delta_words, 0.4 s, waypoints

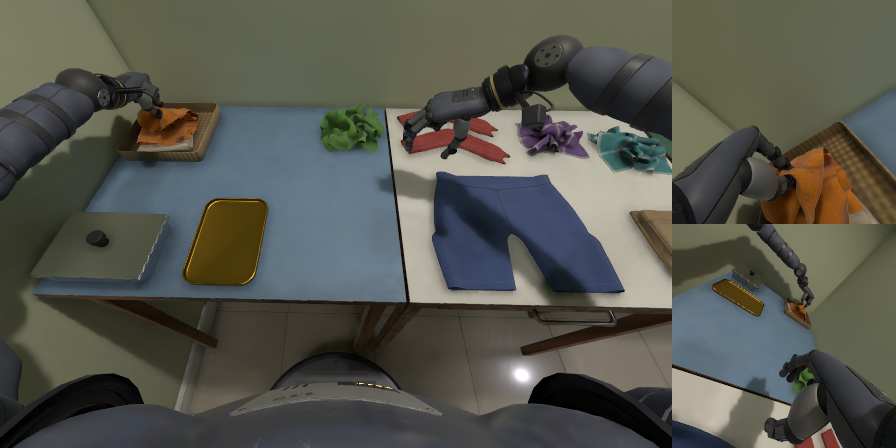R 191 393 439, -13 99 4, -96 -14 26, 60, tips 15 9 124, 24 84 125, 7 84 126, -10 40 66, -21 39 59. L -461 438 639, -3 94 33, 8 33 -94, 0, tips 13 -35 125, 21 -48 125, 8 -50 126, -10 -43 56, -22 -42 51. Base. Head 0 57. Camera 515, 0 84 54, 100 0 0

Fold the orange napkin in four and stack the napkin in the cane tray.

R right 0 tipaway 0t500500500m500500500r500500500l501500499 L down 19 near 20 tipnear 9 cw 1 tipright 1t504472489i499513495m496512493r500500500l500500500 B500500500 E500498
